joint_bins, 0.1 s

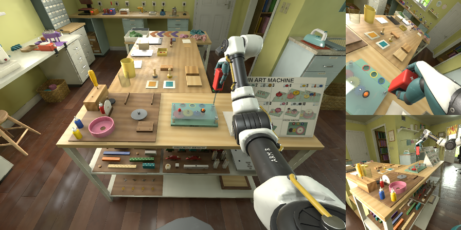R joints 58 34 65 26 -87 0, 606 -518 234, 3 6 -100, 97 -25 1, 36, tips 15 21 124, 23 71 125, 7 72 125, -11 43 56, -22 42 51. Torso joints 391. Base. Head -23 42. Camera 74 -36 617, 67 -29 -68, -39 -92 0

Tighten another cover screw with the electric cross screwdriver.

128 128 128 128 128 128 56 128 128 128 128 128 128 128 128 128 128 128 128 128 128 128 128 128 128 128 128 128
